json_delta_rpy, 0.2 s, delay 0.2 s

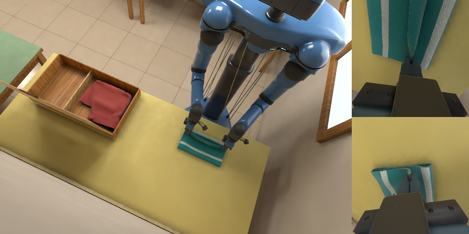R 385 -132 45, 26 0 -97, -97 0 -26, 6. L 385 127 46, 25 0 -97, -97 0 -25, 5. Base. Camera 895 -127 1403, -39 -8 -92, -41 91 9

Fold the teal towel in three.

{"right": {"grip": 0.08}, "left": {"grip": 0.00}}
